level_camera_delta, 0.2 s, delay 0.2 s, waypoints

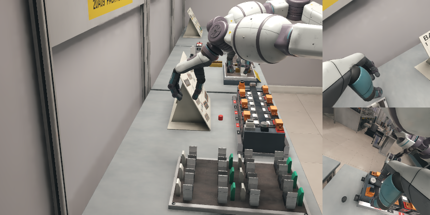R 389 484 1818, 2 100 6, 95 0 -32, 27, tips 22 25 153, 22 90 155, 9 55 92. L 93 432 1285, -1 100 6, 99 2 -14, 34, tips 21 -30 153, 34 -85 155, 10 -85 155. Base. Camera 660, 0 35 94, 100 0 0

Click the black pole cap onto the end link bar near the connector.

R502575583494565504501t500500500i500500500m500500500 L500500500500500500499t500500500i500500500 B500501500
